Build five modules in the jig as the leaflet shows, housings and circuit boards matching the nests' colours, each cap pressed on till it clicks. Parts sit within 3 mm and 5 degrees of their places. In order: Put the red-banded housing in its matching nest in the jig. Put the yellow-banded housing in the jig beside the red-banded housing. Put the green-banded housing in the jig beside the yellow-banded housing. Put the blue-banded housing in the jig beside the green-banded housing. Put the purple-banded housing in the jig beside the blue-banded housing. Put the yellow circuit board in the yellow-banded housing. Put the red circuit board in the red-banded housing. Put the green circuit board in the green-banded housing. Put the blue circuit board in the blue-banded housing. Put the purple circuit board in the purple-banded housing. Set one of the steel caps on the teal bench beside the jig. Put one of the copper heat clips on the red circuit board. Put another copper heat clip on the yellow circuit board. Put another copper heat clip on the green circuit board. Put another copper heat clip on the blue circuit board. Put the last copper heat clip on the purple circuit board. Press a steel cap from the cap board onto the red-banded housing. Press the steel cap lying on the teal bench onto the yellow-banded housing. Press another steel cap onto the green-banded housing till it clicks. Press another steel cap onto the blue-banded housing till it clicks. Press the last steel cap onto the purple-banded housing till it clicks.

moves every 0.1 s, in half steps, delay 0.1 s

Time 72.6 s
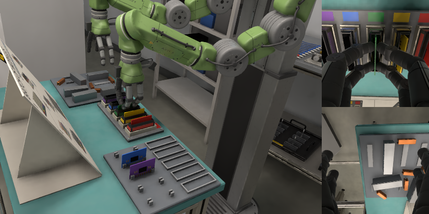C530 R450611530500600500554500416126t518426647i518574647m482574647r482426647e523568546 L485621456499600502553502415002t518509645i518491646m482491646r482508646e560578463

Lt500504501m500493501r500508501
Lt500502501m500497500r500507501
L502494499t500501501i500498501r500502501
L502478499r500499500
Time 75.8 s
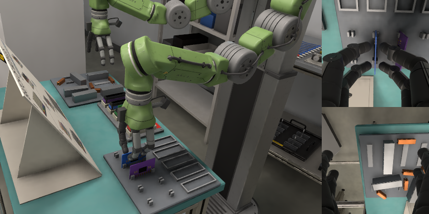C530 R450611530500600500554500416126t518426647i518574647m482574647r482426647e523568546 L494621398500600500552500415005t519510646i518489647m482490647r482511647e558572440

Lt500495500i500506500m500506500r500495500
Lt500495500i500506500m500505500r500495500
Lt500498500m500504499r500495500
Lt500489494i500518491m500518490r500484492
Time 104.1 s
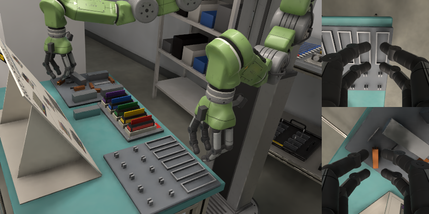C530 R417624505500600500596500474017t518483647i518516647m482517646r482483647e490561531 L538612391500600500552500414013t519514646i518485646m482485646r482515646e584575448

hold
R503514501
R503528501500502500500
R503526501
R500516500
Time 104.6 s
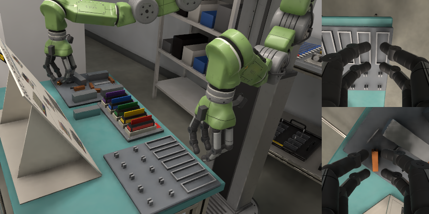C530 R417628505500600500596500473017t518483647i518516647m482517646r482483647e490562531 L538612391500600500552500414013t519514646i518485646m482485646r482515646e584575448

hold
hold
hold
hold
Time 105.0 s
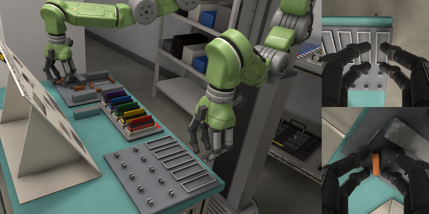C530 R417629505500600500596500473017t518483647i518516647m482517646r482483647e490562531 L538612391500600500552500414013t519514646i518485646m482485646r482515646e584575448

hold
R503500501
R504500500
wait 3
Rt500505500i500495500m500496500r500505500
hold
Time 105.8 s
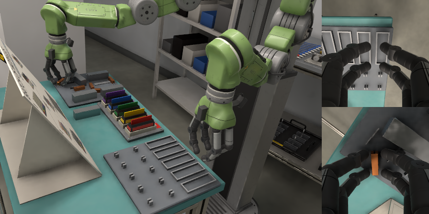C530 R417629505500600500596500473016t518484647i518516647m482516646r482483647e490563531 L538612391500600500552500414013t519514646i518485646m482485646r482515646e584575448

Rt500506500i500494500m500495500r500506500
Rt500506500i500494500m500495500r500506500
Rt500501499i500499499m500495500r500506499
Rt500507497i500490496m500492497r500509496
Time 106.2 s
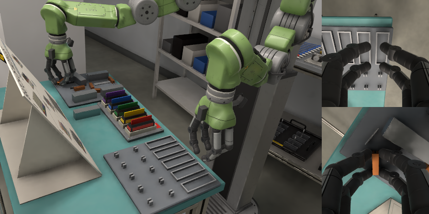C530 R418629504500600500596500473008t518489647i518513648m482512647r482488648e490563531 L538612391500600500552500414013t519514646i518485646m482485646r482515646e584575448

Rt500519490i500473485m500475486r500526485
Rt500529483i500460473m500461473r500539473
R503488501t500531479i500456467m500458468r500542468
R506468498500502500500t500531480i500457468m500459469r500542469
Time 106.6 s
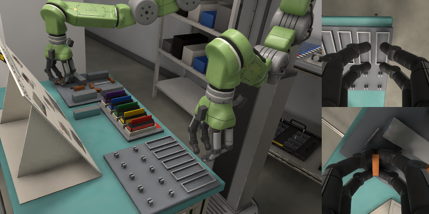C530 R418629504500600500596500473004t518491646i518511646m482510646r482490646e490563531 L538612390500600500552500414013t519514646i518485646m482485646r482515646e584575448

R517444487500504500500m500459470
R539426468500510500500t500530481r500541470
R563434450500516500500
R581462434500520500500
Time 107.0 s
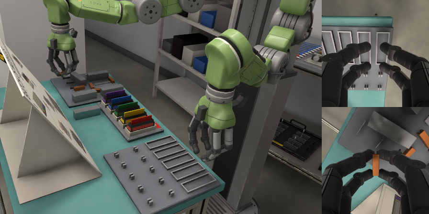C530 R425616498499600500594501466004t518491646i518511646m482510646r482490646e496562529 L538612391500600500552500414013t519514646i518485646m482485646r482515646e584575448

R591486423501524497500
R593496419501524497500
R593498419499524498500
R594498421499526498500
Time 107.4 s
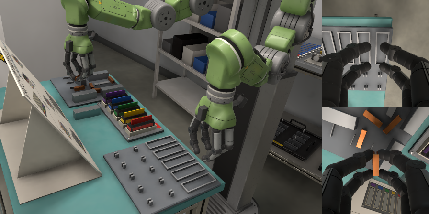C530 R445614481499600500586501449004t518491646i518511646m482510646r482490646e508566524 L538612390500600500552500414013t519514646i518485646m482485646r482515646e583575448

R594498421499524498500
R596500420499524498500
R595500423499524498500
R594500424499524498500
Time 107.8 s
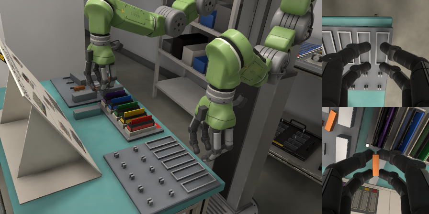C530 R466614463499600500575501434004t518491646i518511646m482510646r482490646e517569519 L538612390500600500552500414013t519514646i518485646m482485646r482515646e583575448

R593498422499524498500
R593498422499524498500
R590498426499524498500
R584498430499522498500
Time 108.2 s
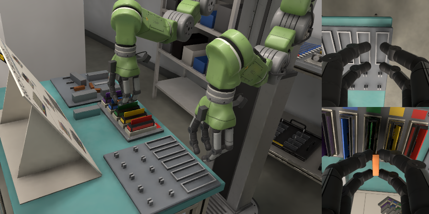C530 R486614446499600500561501421004t518491646i518511646m482510646r482490646e524570511 L538612390500600500552500414013t519514646i518485646m482485646r482515646e583575448

R567498445499518498500
R543498468497510499500
R522500486497506499500
R508506497
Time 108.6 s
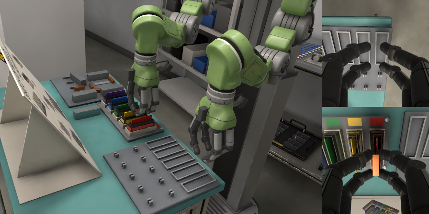C530 R497614437500600500553500415004t518491646i518511646m482510646r482490646e527570506 L538612390500600500552500414013t519514646i518485646m482485646r482515646e583575448

R501506502
hold
hold
hold
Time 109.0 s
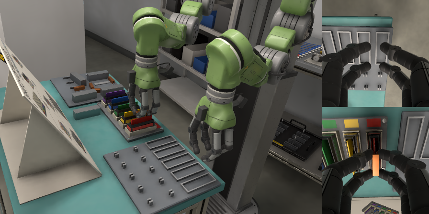C530 R497615436500600500553500415004t518491646i518511646m482510646r482490646e527570506 L538612390500600500552500414013t519514646i518485646m482485646r482515646e583575448

hold
hold
R499498506
hold
hold
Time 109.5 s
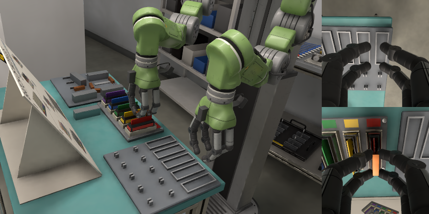C530 R497615437500600500553500415004t518491646i518511646m482510646r482490646e527570506 L538612390500600500552500414013t519514646i518485646m482485646r482515646e583575448

hold
R500508504500496500500
R500516504502494499500
R500518504
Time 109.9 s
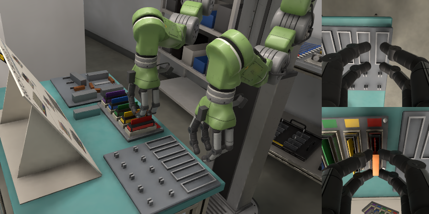C530 R497616437500600500555500416004t518491646i518511646m482510646r482490646e527571506 L538612390500600500552500414013t519514646i518485646m482485646r482515646e583575448

R499514503
R499512503
R501510502
R501506502498500501500
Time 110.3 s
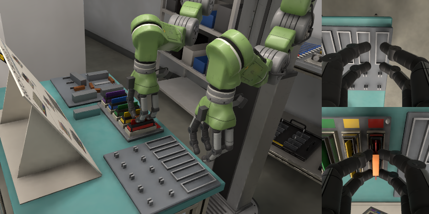C530 R496620437501600501555500417004t518491646i518511646m482510646r482490646e527572506 L538612390500600500552500414013t519514646i518485646m482485646r482515646e583575448

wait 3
Rm500459469r500541471
Rt500520489i500469482m500470482r500529483
Rt500505498i500492497m500492497r500508497
Rt500499500i500501500m500501500r500499500
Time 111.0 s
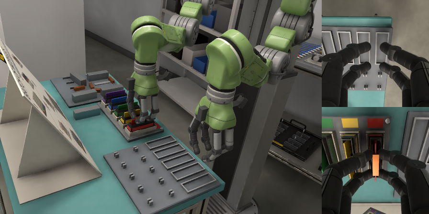C530 R496620437500600500555500417006t518490646i518512646m482511646r482489646e527572506 L538612390500600500552500414013t519514646i518485646m482485646r482515646e583575448

Rt500499500i500501500m500501500r500499500
Rt500499500i500501500m500501500r500499500
Rt500498500i500501500m500501500r500499500
Rt500497500i500503500m500503500r500497500
Rt500497499r500497499
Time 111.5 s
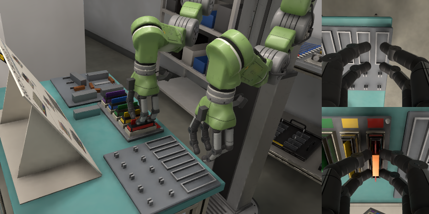C530 R497621437500600500555500417011t518487646i518514647m482513646r482487646e527572506 L538612390500600500552500414013t519514646i518485646m482485646r482515646e583575448

Rt500498500r500498500
Rt500498500r500498500
R500490504m500501500
R499470503
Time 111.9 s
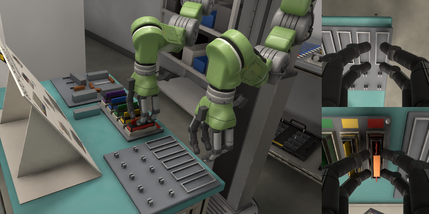C530 R497621437500600500555500417016t518484646i518516647m482516646r482484646e527572506 L538612390500600500552500414013t519514646i518485646m482485646r482515646e583575448

R498456508500498500500
R493460523500488500500m500501500
R483474548500474500500
R467488583500458500500
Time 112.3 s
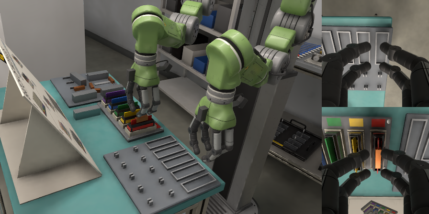C530 R495612442500600500564500423017t518484646i518516647m482517646r482484646e527570510 L538612390500600500552500414013t519514646i518485646m482485646r482515646e583575448

R457498608502444499500
R451500621503434501500
R449500625503432501500
R449500625503432501500
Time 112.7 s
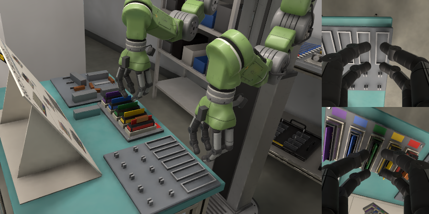C530 R486612463500600499589500454017t518484646i518516647m482517646r482484646e528571527 L538612390500600500552500414013t519514646i518485646m482485646r482515646e583575448

R449500625503432501500
R450500627503430501500
R450502627503430501500
R451504624503432501500
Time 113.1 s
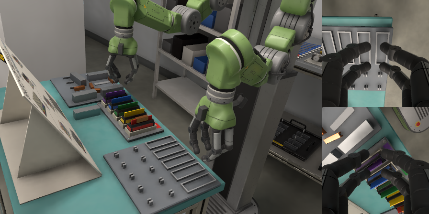C530 R474612491500600499600500505017t518484646i518516647m482517646r482484646e532569540 L538612390500600500552500414013t519514646i518485646m482485646r482515646e583575448

R454512617501436502500
R460532601501446502500
R470550576503458501500
R485552543503476501500
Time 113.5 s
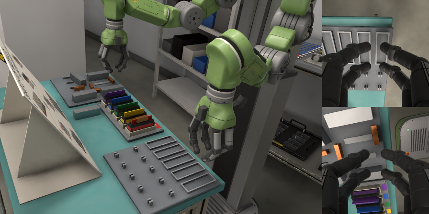C530 R465617514500600499588500547017t518484646i518516647m482517646r482484646e534569546 L538612391500600500552500414013t519514646i518485646m482485646r482515646e583575448

R495540518501492502500
R499520506501498502500
R501506502
hold
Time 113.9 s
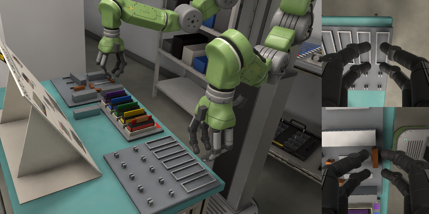C530 R463624517500600500584500554017t518484646i518516647m482517646r482484646e534571546 L538612390500600500552500414013t519514646i518485646m482485646r482515646e583575448

hold
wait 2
R502500499
hold
hold
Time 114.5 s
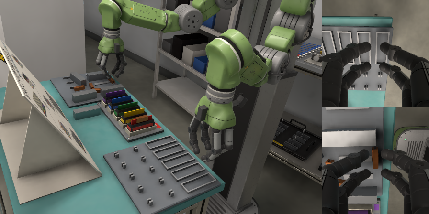C530 R463624517500600500584500554017t518484646i518516647m482517646r482484646e534571546 L538612390500600500552500414013t519514646i518485646m482485646r482515646e583575448

R502514503
R502526503
R501524502
R501516502
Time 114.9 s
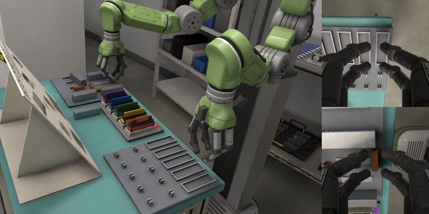C530 R463628517500600500584500554017t518484646i518516647m482517646r482484646e534573546 L538612390500600500552500414013t519514646i518485646m482485646r482515646e583575448

R503508501
R503502501
hold
hold
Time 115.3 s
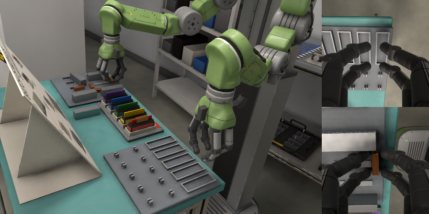C530 R463629517500600500584500554017t518484646i518516647m482517646r482484646e535573546 L538612390500600500552500414013t519514646i518485646m482485646r482515646e583575448

Rt500502500i500497500m500498500r500502500
Rt500504500i500495500m500496500r500504500
Ri500495500m500496500
Rt500504501i500495500m500496501r500504501
Rt500504500i500495499m500496500r500504500
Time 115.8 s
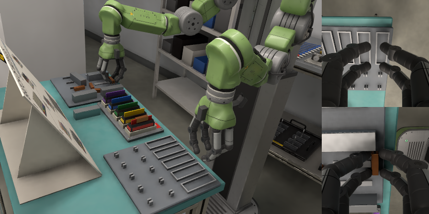C530 R463629517500600500584500554010t518487646i518513647m482514646r482487646e535573546 L538612390500600500552500414013t519514646i518485646m482485646r482515646e583575448

Rt500499500i500499500m500495500r500505500
Rt500506497i500490496m500491496r500509496
Rt500519491i500473486m500474486r500526486
Rt500530483i500460473m500461473r500539473
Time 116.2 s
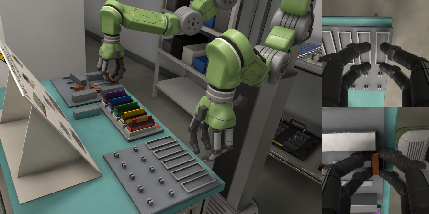C530 R463630517500600500584500554006t518489646i518511647m482511646r482489646e535573546 L538612390500600500552500414013t519514646i518485646m482485646r482515646e583575448

Rt500532480i500457468m500458469r500542469
R501494502
R503478498500502500500
R506458491500508500500t500530481i500457468
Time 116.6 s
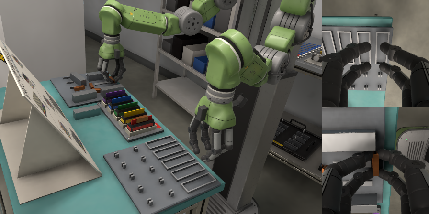C530 R463629517500600500585500553004t519491646i518511646m482511646r482490646e535573546 L538612390500600500552500414013t519514646i518485646m482485646r482515646e583575448

R511438469500520500500
R521428444500536500500
R533448417500552500500e491482478 Le499502498
R541474396500564500500
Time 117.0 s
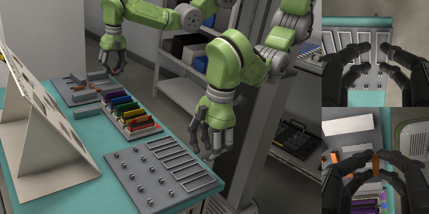C530 R467616508499600500594501535004t519491646i518511646m482510646r482490646e533569544 L538612391500600500552500414013t519514646i518485646m482485646r482515646e583575448

R545490388499570498500
R545498388499572498500
R544500387497572499500
R543498389498572501500
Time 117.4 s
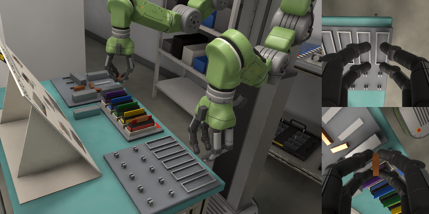C530 R476614483500600501598500482004t519491646i518511646m482510646r482490646e530571534 L538612390500600500552500414013t519514646i518485646m482485646r482515646e583575448

R543498389497572499500
R545498388497572499500
R542498395497568499500
R537498410497558499500
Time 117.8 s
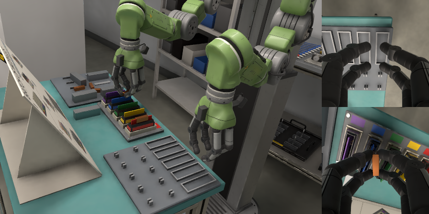C530 R486614459500600501575501434004t519491646i518511646m482510646r482490646e526572519 L538612390500600500552500414013t519514646i518485646m482485646r482515646e583575448

R526498436497542499500
R515498464497526499500
R508502486
R502506499498502501500
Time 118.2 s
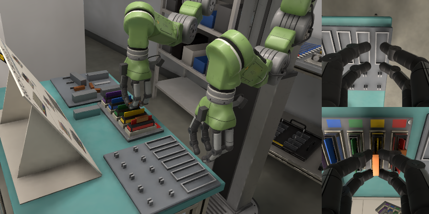C530 R491614446500600501554501416004t519491646i518511646m482510646r482490646e526572512 L538612390500600500552500414013t519514646i518485646m482485646r482515646e583575448

hold
R500502504
hold
hold
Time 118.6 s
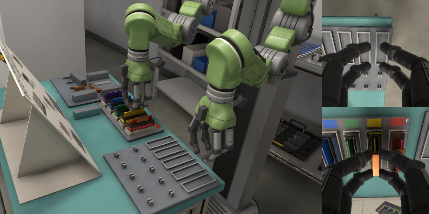C530 R491615446500600500554501416004t519491646i518511646m482510646r482490646e526573512 L538612390500600500552500414013t519514646i518485646m482485646r482515646e583575448

R499504503497500499500
R498510504
R498514504499500498500
R499516503
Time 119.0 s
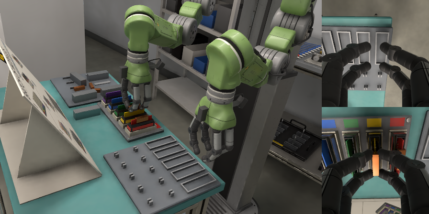C530 R491617446500600499554499416004t519491646i518511646m482510646r482490646e526574512 L538612390500600500552500414013t519514646i518485646m482485646r482515646e583575448

R501514502
R502512503
hold
hold
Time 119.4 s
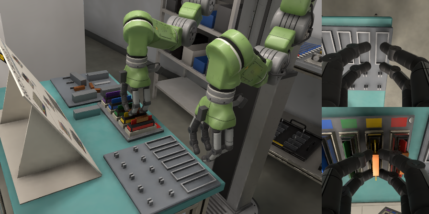C530 R491620446501600499554499416004t519491646i518511646m482511646r482490646e526575513 L538612390500600500552500414013t519514646i518485646m482485646r482515646e583575448

Rt500523487i500465478m500466479r500532480
Rt500508497i500487495m500487495r500512495
Rt500499500i500500501m500501500r500500501
Rt500499500i500501500r500499500
Rt500499499i500501499m500501499r500499499
Rt500498499i500502499m500501499r500499499
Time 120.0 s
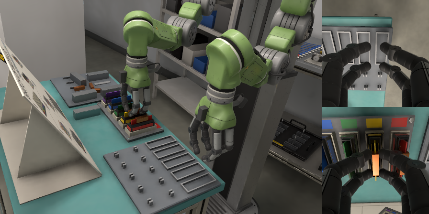C530 R491620446501600499554499416009t519488646i518513647m482513646r482488646e526575513 L538612390500600500552500414013t519514646i518485646m482485646r482515646e583575448

Rm500502500r500498500
Rr500498500
R501496502r500499500
R501478502t500499501i500501500r500499500
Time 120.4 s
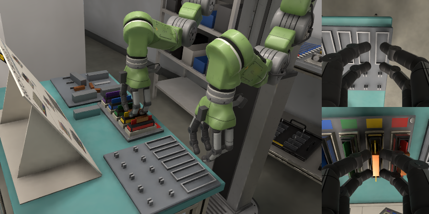C530 R491620446501600499554499416012t519486645i518514647m482514646r482486646e526575513 L538612390500600500552500414013t519514646i518485646m482485646r482515646e583575448

R499460506500498500500r500499500
R491460515499490503500t500499501i500501500m500501500
R479470530496478505500t500499500r500499500
R459482555493458507500t500499500
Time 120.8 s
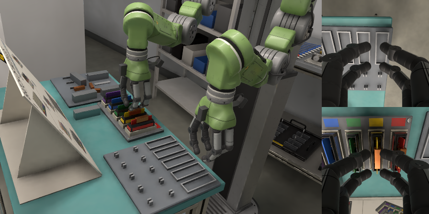C530 R489613448499600499558499419014t519485646i518515647m482515646r482485646e526573515 L538612390500600500552500414013t519514646i518485646m482485646r482515646e583575448

R441494578490440511500
R429500593486428511500
R423500599483424511500
R421500600482422509500
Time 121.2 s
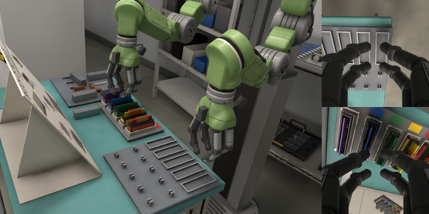C530 R475612465495599487589498454015t519484646i518515647m482516646r482485646e526576530 L538612390500600500552500414013t519514646i518485646m482485646r482515646e583575448

R421500600483420506500
R422500597482422505500
R424506593482424502500
R434524580486436500500
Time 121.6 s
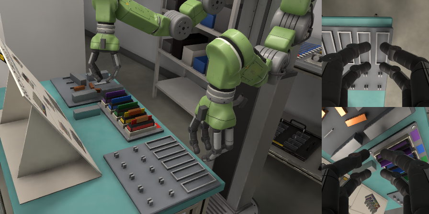C530 R458612486504596472599499512015t519484646i518515647m482516646r482485646e519574538 L538612390500600500552500414013t519514646i518485646m482485646r482515646e583575448

R450540560489452498500
R475542535493472500500
R492536514
R502520503501498502500
